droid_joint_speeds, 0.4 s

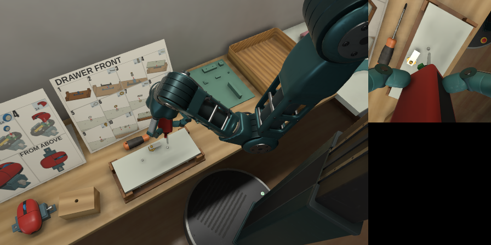R joints -33 -1 135 -36 -109 -138, 344 99 220, 0 2 -100, -87 48 1, 42, tips 0 -33 140, 21 12 136, -26 15 138. Torso joints 760. Base. Camera 103 384 831, 28 -45 -85, -82 -57 3

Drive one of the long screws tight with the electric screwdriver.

[0.00, -0.01, 0.01, 0.00, 0.00, 0.00, 0.82, 0.000, 0.000, 0.000, 0.002, 0.000, 0.000, 0.000, 0.000, 0.000, 0.000, 0.000, 0.000, 0.000]
